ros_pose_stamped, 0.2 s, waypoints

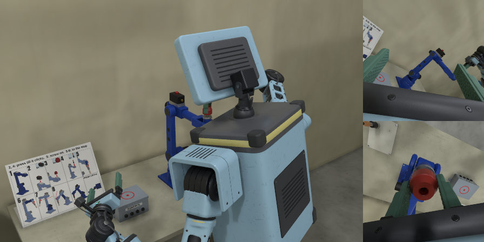R 396 -326 502, 0 0 -100, -30 95 0, 43. L 406 301 417, 66 -72 19, -68 -47 56, 110. Base. Camera -490 1024 1133, 56 -73 -39, -80 -61 -1
right_pose: {position: {x: 0.3963, y: -0.3260, z: 0.5017}, orientation: {x: -0.154, y: 0.988, z: -0.002, w: 0.001}}
right_gripper: {position: 0.0433}
left_pose: {position: {x: 0.4064, y: 0.3011, z: 0.4173}, orientation: {x: 0.632, y: -0.069, z: 0.580, w: 0.509}}
left_gripper: {position: 0.1100}
base: {forward: 0.0000, left: 0.0000, turn_left: 0.000}

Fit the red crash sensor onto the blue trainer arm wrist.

right_pose: {position: {x: 0.3963, y: -0.3260, z: 0.4917}, orientation: {x: 0.091, y: 0.996, z: -0.001, w: 0.001}}
right_gripper: {position: 0.0333}
left_pose: {position: {x: 0.4055, y: 0.3008, z: 0.4174}, orientation: {x: 0.633, y: -0.069, z: 0.579, w: 0.509}}
base: {forward: 0.0000, left: 0.0001, turn_left: 0.000}
